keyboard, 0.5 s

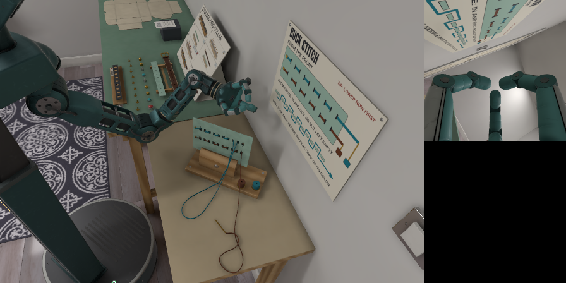R 139 576 677, 50 -35 -79, -74 -65 -17, 15, tips 0 -16 136, 14 8 136, -14 8 136. Base. Camera 889, 3 74 67, 100 -4 0

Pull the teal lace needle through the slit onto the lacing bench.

> a12 f100 w28 i21 e11 l22
